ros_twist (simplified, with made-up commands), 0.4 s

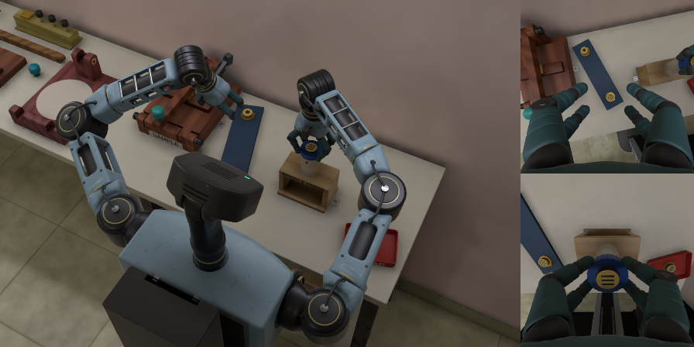R 528 -1 190, 0 0 -100, 0 -100 0, 35, tips 20 -25 130, 19 27 131, -19 29 131, -19 -28 131. L 491 226 281, 42 -10 -90, -22 -98 0, 51, tips 19 34 131, 19 -34 131, -19 -34 131, -19 34 131. Base. Camera -400 -366 1399, 53 29 -80, 47 -88 -1

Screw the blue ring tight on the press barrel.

right_twist: {linear: {x: -0.001, y: -0.001, z: 0.000}, angular: {x: 0.00, y: 0.00, z: -2.22}}
right_gripper: {position: 0.020}
right_thumb: {thumb_x: 0.000, thumb_y: -0.003, thumb_z: -0.001}
right_index: {index_x: 0.000, index_y: 0.002, index_z: 0.002}
right_middle: {middle_x: 0.000, middle_y: 0.004, middle_z: 0.002}
right_ring: {ring_x: 0.000, ring_y: 0.000, ring_z: 0.000}
left_twist: {linear: {x: 0.000, y: 0.000, z: 0.000}, angular: {x: 0.00, y: 0.00, z: 0.00}}
left_gripper: {position: 0.052}
left_thumb: {thumb_x: 0.000, thumb_y: 0.000, thumb_z: 0.000}
left_index: {index_x: 0.000, index_y: 0.000, index_z: 0.000}
left_middle: {middle_x: 0.000, middle_y: 0.000, middle_z: 0.000}
left_ring: {ring_x: 0.000, ring_y: 0.000, ring_z: 0.000}
cmd_vel: {linear: {x: 0.000, y: 0.000}, angular: {z: 0.000}}
